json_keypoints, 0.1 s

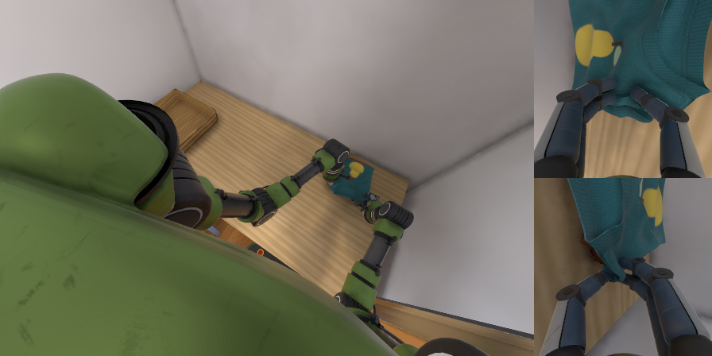R 581 -190 63, 78 19 -60, 60 4 80, 1, tips 0 -18 144, 12 2 146, -12 -3 145. L 607 -26 75, 54 -26 -80, -84 -5 -54, 20, tips 0 19 146, 12 -18 147, -12 -18 147. Base. Camera 86 34 838, 38 25 -89, 55 -84 0
{"right": {"points": [487.6, -212.7, 134.5, 575.0, -190.4, 54.7, 587.3, -189.6, 71.0], "thumb": [0.0, -17.7, 144.1], "index": [11.5, 2.4, 146.4], "middle": [-11.5, -2.6, 144.8]}, "left": {"points": [542.1, 5.2, 171.1, 590.0, -27.3, 64.1, 623.4, -25.2, 85.9], "thumb": [0.0, 19.3, 145.8], "index": [11.5, -17.9, 146.6], "middle": [-11.5, -17.5, 146.7]}, "base": [0.0, 0.0, 0.000]}

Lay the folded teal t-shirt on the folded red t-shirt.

{"right": {"points": [489.7, -211.9, 138.2, 576.1, -187.2, 58.1, 588.3, -186.4, 74.0], "thumb": [0.0, -4.9, 139.0], "index": [11.5, -9.3, 140.7], "middle": [-11.5, -11.1, 140.7]}, "left": {"points": [542.2, 4.8, 169.5, 589.0, -27.7, 61.7, 624.9, -25.5, 85.1], "thumb": [0.0, 22.4, 147.4], "index": [11.5, -17.8, 146.9], "middle": [-11.5, -17.9, 146.8]}}
